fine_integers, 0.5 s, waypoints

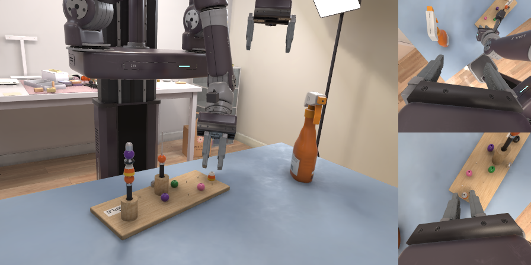R 446 -15 48, 47 -41 -78, -63 -78 2, 25. L 372 199 324, 28 -29 -92, -72 -69 0, 94. Base. Camera 971 -428 330, -78 55 -30, 56 83 6
44579,-1548,4792,26037,-9082,8973,2532,37196,19949,32384,26962,-11451,5677,9400,0,0,0

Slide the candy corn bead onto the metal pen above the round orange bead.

45759,-2516,2979,26042,-9074,9107,2532,37212,19930,32383,26978,-11472,5768,9400,-39,3,-1
